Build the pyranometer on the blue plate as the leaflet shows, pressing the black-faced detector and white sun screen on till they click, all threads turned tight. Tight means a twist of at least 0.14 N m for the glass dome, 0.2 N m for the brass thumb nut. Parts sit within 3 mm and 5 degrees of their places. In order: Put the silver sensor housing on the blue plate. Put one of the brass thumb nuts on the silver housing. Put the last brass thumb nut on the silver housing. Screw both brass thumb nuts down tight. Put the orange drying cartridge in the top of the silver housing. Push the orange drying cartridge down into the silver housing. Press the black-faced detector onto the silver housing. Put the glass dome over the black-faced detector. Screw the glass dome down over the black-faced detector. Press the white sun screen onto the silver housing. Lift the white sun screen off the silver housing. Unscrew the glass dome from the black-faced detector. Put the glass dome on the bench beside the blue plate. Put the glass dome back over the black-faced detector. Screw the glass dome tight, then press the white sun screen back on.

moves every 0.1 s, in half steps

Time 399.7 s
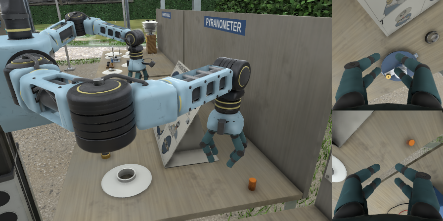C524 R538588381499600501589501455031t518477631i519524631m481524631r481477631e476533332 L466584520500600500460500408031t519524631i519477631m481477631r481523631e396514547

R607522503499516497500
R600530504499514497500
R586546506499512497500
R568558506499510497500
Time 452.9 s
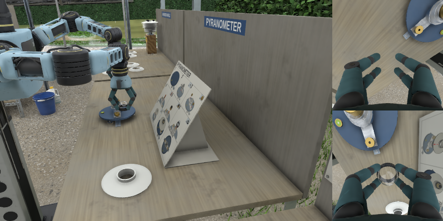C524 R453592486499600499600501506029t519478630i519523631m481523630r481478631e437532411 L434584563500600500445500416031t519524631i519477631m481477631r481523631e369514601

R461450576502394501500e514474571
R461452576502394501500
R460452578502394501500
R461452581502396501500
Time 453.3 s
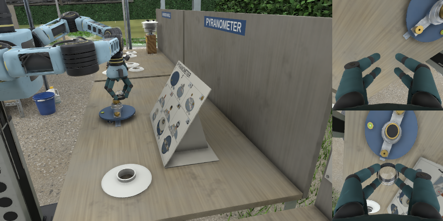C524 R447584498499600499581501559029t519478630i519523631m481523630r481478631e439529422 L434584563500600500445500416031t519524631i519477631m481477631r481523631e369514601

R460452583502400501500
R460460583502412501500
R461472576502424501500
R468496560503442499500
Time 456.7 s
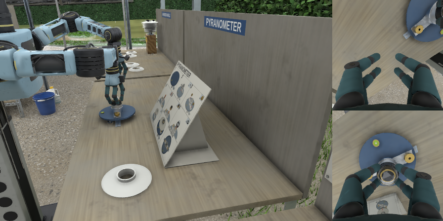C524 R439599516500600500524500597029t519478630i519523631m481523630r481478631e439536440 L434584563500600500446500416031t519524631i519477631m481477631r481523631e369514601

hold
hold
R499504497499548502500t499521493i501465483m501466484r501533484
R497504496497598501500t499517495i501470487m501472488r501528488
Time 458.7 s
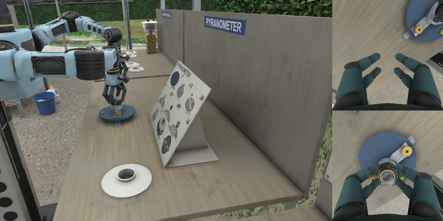C524 R439599517499600500438500421031t519477631i519524630m481524630r481477631e439538440 L434584563500600500445500416031t519524631i519477631m481477631r481523631e369514601

R498504499498668499500i501485496m501486496r501513496
R499504497498668499500i501485496m501486496r501513496
R499506497497668501500i501485495m501486496r501513496
R499506497497668501500i501485495m501486496r501513496
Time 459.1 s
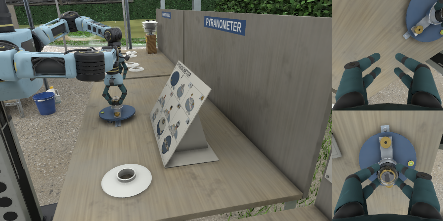C524 R439599516500600501400500499031t519477631i519524630m481524630r481477631e439539440 L434584563500600500445500416031t519524631i519477631m481477631r481523631e369514601

R499506497497668501500i501485495m501486496r501513496
R499504497498668499500i501485495m501486496r501513496
R499504497500668500500i501485495m501486496r501513496
R499504497500660500500i501485495m501486496r501513496
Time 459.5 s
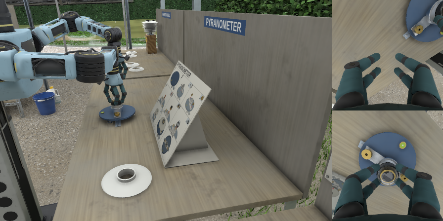C524 R439599516500600500436500577031t519477631i519524630m481524630r481477630e439540440 L434584563500600500446500416031t519524631i519477631m481477631r481523631e369514601

R499504497499618502500i501485496m501486496r501514496
R499504497499570502500i501485496m501486496r501514496
Ri501485496m501486496r501513496
Ri501485495m501486496r501513496
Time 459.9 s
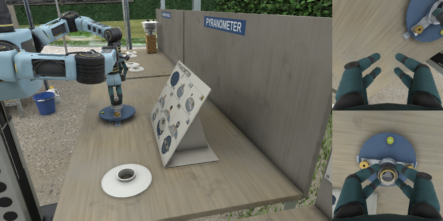C524 R439599516500600500471500596031t519477631i519524630m481524630r481477630e439541440 L434584563500600500445500416031t519524631i519477631m481477631r481523631e369514601

R499504497500504500500i501485495m501486496r501513496
Ri501485495m501486496r501513496
Ri501485495m501486496r501513496
Rt499506499i501489497m501490498r501510498
R499504497500496500500t500502499i500496499m500497499r500503499
R499504497500486500500t500499500i500501500m500501500r500499500
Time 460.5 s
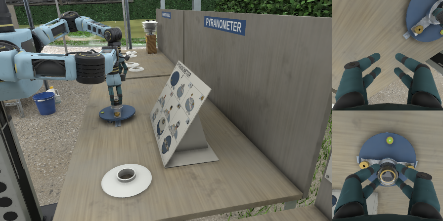C524 R439599516500600500471500596032t519476631i519524630m481524630r481476631e439541440 L434584563500600500445500416031t519524631i519477631m481477631r481523631e369514601

R499504497500444500500t500497500i500503500m500503500r500497500
R499502497502400501500t500495500i500505500m500505500r500495500
R498500499502362501500
R496496498502344501500
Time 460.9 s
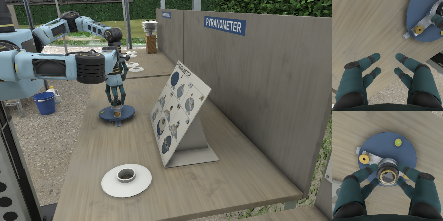C524 R439600516500600500436500577041t519472631i519529630m481528630r481472631e439541440 L434584563500600500445500416031t519524631i519477631m481477631r481523631e369514601

R496494498502338501500t500498500i500501500
R496494498502336501500r500499500
R496496498502336501500i500501501m500501501
R497496496502334501500r500499501
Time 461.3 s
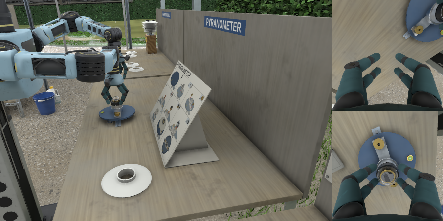C524 R438599516499600500400499501044t519470631i519530631m481530631r481471630e439540440 L434584563500600500445500416031t519524631i519477631m481477631r481523631e369514601

R497498496502334501500
R499498497502334501500
R499498497503336499500
R499498497503336499500
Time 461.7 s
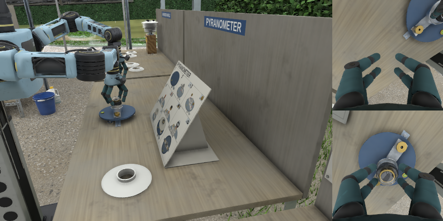C524 R438599516499600500436499423045t519470631i519531631m481530631r481470631e439539440 L434584563500600500445500416031t519524631i519477631m481477631r481523631e369514601

R499498497503336499500
R499500497502334501500
R499500497502334501500
R499500497502334501500
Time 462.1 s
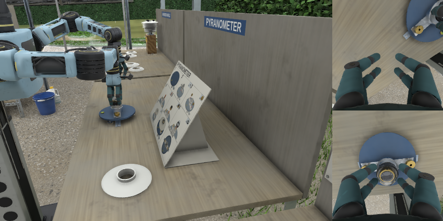C524 R439599516499600499518499402045t519470631i519531631m481530631r481470631e439538440 L434584563500600500445500416031t519524631i519477631m481477631r481523631e369514601

R499498497502334501500
R499498497502334501500
R499498497502336501500
R498500499504336502500
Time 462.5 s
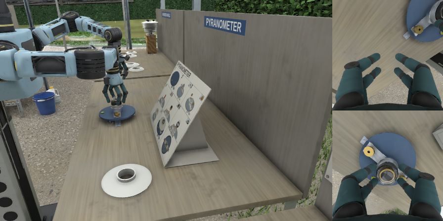C524 R439599516499600499588500452045t519470631i519531631m481530631r481470631e439538440 L434584563500600500445500416031t519524631i519477631m481477631r481523631e369514601

R498500499504336502500
R499500497502334501500
R499498497502334501500
R499498497502334501500
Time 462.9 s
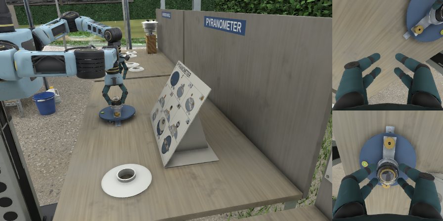C524 R439599516499600499593501537045t519470631i519531631m481530631r481470631e439537440 L434584563500600500445500416031t519524631i519477631m481477631r481523631e369514601

R498498499502336501500
R498500499502344501500
R498500499502384501500
hold
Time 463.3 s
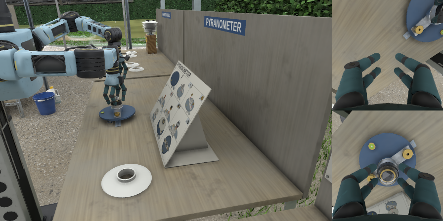C524 R439599516499600499536501593045t519470631i519531631m481530631r481470631e439537440 L434584563500600500445500416031t519524631i519477631m481477631r481523631e369514601

R499498497500470500500
hold
hold
hold
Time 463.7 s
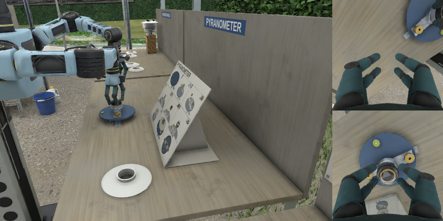C524 R439599516499600499523501597045t519470631i519531631m481530631r481470631e439537440 L434584563500600500445500416031t519524631i519477631m481477631r481523631e369514601

R496500498500504500500t500504501i500495500m500494500r500506500
R496500498500516500500
R497500496500556500500t500504501i500495500m500494500r500506500
R499498497500602500500t500501500i500498500m500498500r500502500e500498500
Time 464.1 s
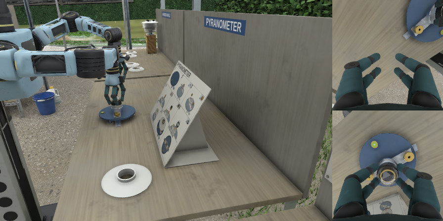C524 R439599516499600499537501593036t519474632i519527631m481526632r481475632e439537440 L434584563500600500445500416031t519524631i519477631m481477631r481523631e369514601

R499498497500638500500t500503498i500494498m500494498r500506498
R499500497498656499500t500507498i500489497m500488497r500511497
R497500496498662499500t500509497i500485495m500484495r500516495
R497498496498664499500i500486496m500486496
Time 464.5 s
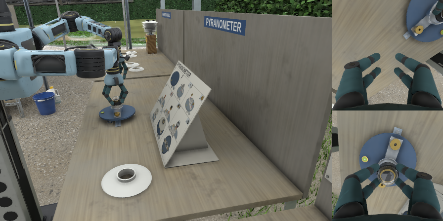C524 R439599516499600499593501537032t519476630i519525631m481523631r481476631e439537440 L434584563500600500446500416031t519524631i519477631m481477631r481523631e369513601

R497498496498664499500
R497498496498666499500
R497498496498666499500
R497498496498666499500
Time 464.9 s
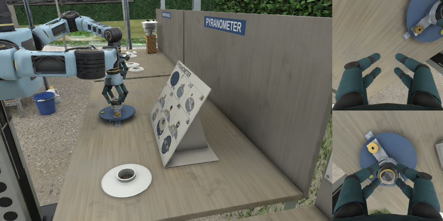C524 R439599516499600500588501452032t519476630i519525631m481523631r481476631e439538440 L434584563500600500445500416031t519524631i519477631m481477631r481523631e369513601

R497498496498664499500
R499498497498664499500e500500504
R499498497498666499500
R499498497496666498500
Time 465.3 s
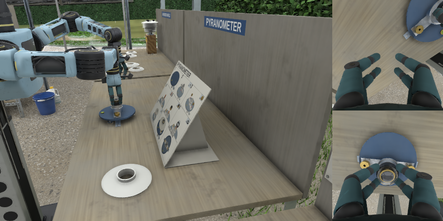C524 R438599516499600500519500402032t519476630i519525631m481523631r481476631e439538440 L434584563500600500445500416031t519524631i519477631m481477631r481523631e369514601

R499498497498666499500
R499498497498666499500
R497498496498666499500
R497498496497664501500
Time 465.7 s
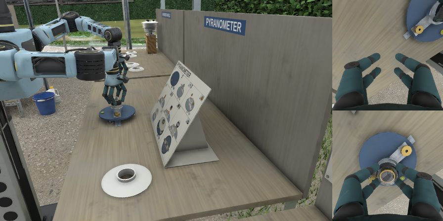C524 R438599516499600500436500423032t519476630i519525631m481523631r481476631e439539440 L434584563500600500446500416031t519524631i519477631m481477631r481523631e369514601

R499498497497664501500
R499498497497664501500
R497498496498666499500
R497498496498666499500
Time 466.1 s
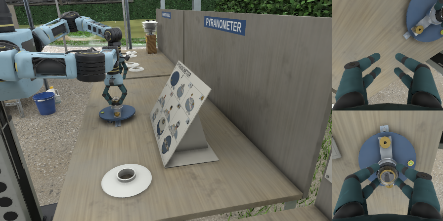C524 R439599517499600500400499500032t519476630i519525631m481523631r481476631e439540440 L434584563500600500445500416031t519524631i519477631m481477631r481523631e369514601

R497498496498666499500
R497498496497666501500
R497498496497664501500
R497498496500656500500e500500500
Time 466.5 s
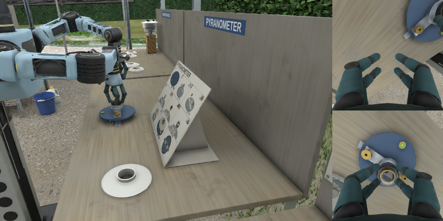C524 R439599517499600499436500577032t519476630i519525631m481523631r481476631e439541440 L434584563500600500445500416031t519524631i519477631m481477631r481523631e369514601

R497498496500616500500
R497498496500570500500
hold
hold
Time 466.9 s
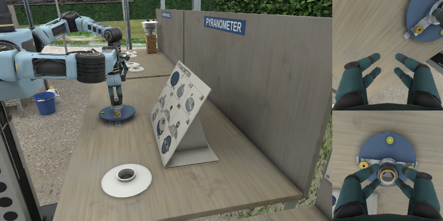C524 R439599516499600500472500596032t519476630i519525631m481523631r481477631e439540440 L434584563500600500445500416031t519524631i519477631m481477631r481523631e369514601

hold
hold
R497498496500494500500t499505499i500490497m500490497r500511497
R497498496500484500500t500502500i500496499m500497499r500504499
R496498498502444501500t500499500i500501500m500501500r500499500
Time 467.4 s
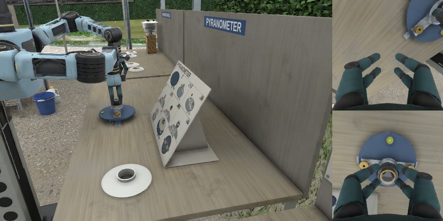C524 R439599516500600499470500596033t519476630i519525631m481524631r481476631e439540440 L434584563500600500445500416031t519524631i519477631m481477631r481523631e369514601

R496498498502402501500t500497500i500503500m500503500r500497500
R496498498502368501500t500496500i500504500m500504500r500496500
R497498496502350501500
R499498497502344501500
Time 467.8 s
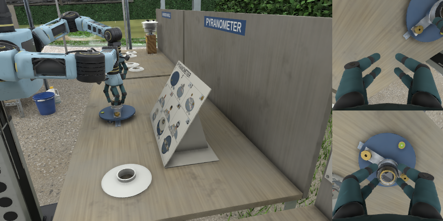C524 R438599516499600500423500563041t519472630i519529631m481528631r481472631e439540440 L434584563500600500445500416031t519524631i519477631m481477631r481523631e369514601

R499498497502342501500t500499500m500502500r500498500
R499500497502342501500t500499500m500502500r500498500
R498500499502342501500t499498500
R496500498503342499500t499498501
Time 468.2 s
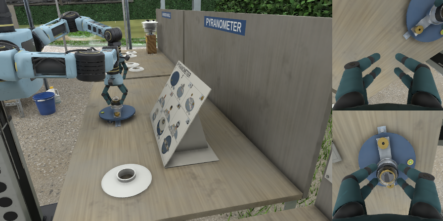C524 R438599516499600499401499485043t519471630i519530631m481530631r481470631e439539440 L434584563500600500445500416031t519524631i519477631m481477631r481523631e369514601

R496498498503342499500
R497498496503342499500
R499498497502342501500i500501500
R499498497502342501500
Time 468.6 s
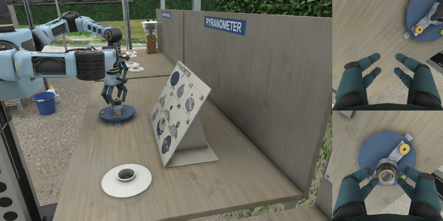C524 R438599516499600500446499416044t518469631i519530631m481530631r481470631e439538440 L434584563500600500445500416031t519524631i519477631m481477631r481523631e369514601

R499498497502342501500
R499498497502342501500
R499500497502342501500
R499500497502342501500
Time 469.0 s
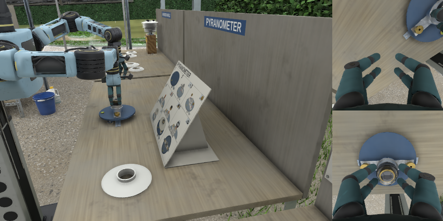C524 R438599516499600499527500404045t518469631i519530631m481530631r481470631e439538440 L434584563500600500445500416031t519524631i519477631m481477631r481523631e369514601

R499500497502342501500
R499498497502342501500
R499498497502342501500
R499498497502342501500
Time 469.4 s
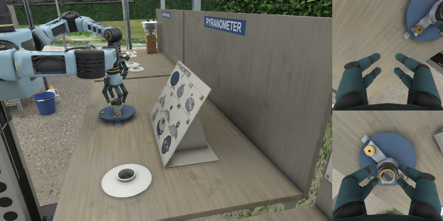C524 R439599516499600499590500456045t518469631i519530631m481530631r481470631e439537440 L434584563500600500445500416031t519524631i519477631m481477631r481523631e369514601

R499500497504342502500
R499500497504344502500
R499500497502344501500
R498498499502342501500
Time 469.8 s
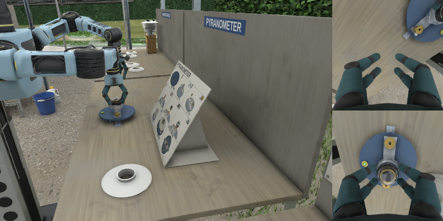C524 R439599516499600500593501537045t518469631i519530631m481530631r481470631e439537440 L434584563500600500445500416031t519524631i519477631m481477631r481523631e369514601

R498498499502342501500
R498498499502342501500
R498500499502350501500
R498500499502388501500
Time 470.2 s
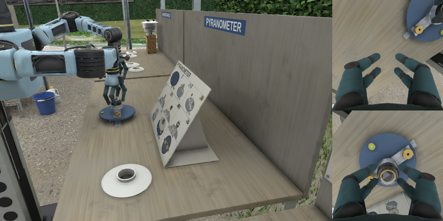C524 R439599516499600499535501594045t518469631i519530631m481530631r481470631e439537440 L434584563500600500445500416031t519524631i519477631m481477631r481523631e369514601

hold
hold
R499498497
hold
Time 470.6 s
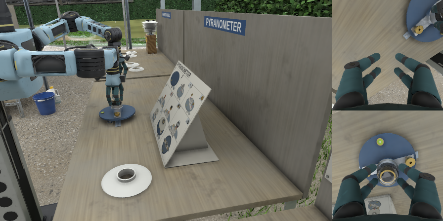C524 R439599516499600500507500600045t518469631i519530631m481530631r481470631e439537440 L434584563500600500445500416031t519524631i519477631m481477631r481523631e369514601

hold
R499498497500504500500t500505500i500496500m500495500r500505500
R498498499500514500500
R498500499500554500500t500505500i500496500r500505500
R499500497498596499500t500505500i500496500m500496500r500504500
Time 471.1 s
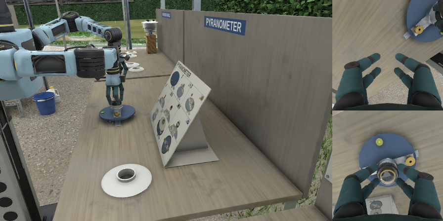C524 R439599516499600500514501599037t518474631i519527631m481526631r481474631e439537440 L434584563500600500445500416031t519524631i519477631m481477631r481523631e369514601

R497500496498632499500t500501500i500496500m500500501r500500501
R497500496498648499500t500503499m500496499r500504499
R499500497499656497500t500506498i500492498m500490497r500509497e500498500
R499500497498658499500t500510497i500486496m500484495r500515495
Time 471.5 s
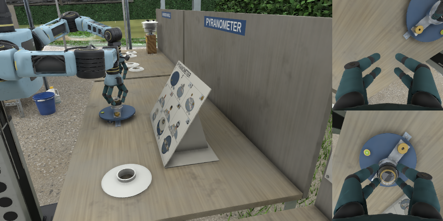C524 R439599516499600499576501564034t518475631i519526631m481525631r481476631e439537440 L434584563500600500445500416031t519524631i519477631m481477631r481523631e369514601

R499500497498658499500t500510497i500486496
R499498497498658499500
R499498497498658499500
R499498497498658499500
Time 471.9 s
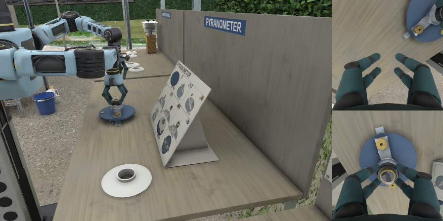C524 R439599516499600500599501486032t519476631i519524630m481524631r481477630e439537440 L434584563500600500446500416031t519524631i519477631m481477631r481523631e369513601

R497498496498658499500
R497498496498658499500
R497498496498658499500
R497498496498658499500
